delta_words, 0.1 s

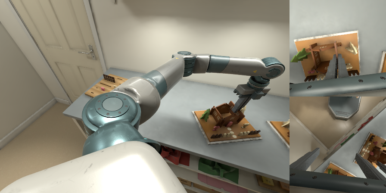R 517 304 87, 0 100 0, -36 0 93, 128. L 504 505 428, 0 100 -1, 99 0 10, 5. Base. Head 69 43. Camera 604, 0 68 73, 100 0 0

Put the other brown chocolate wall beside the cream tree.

R right 0 tipaway 0 L down 7 tipaway 0 close 5 B500500500
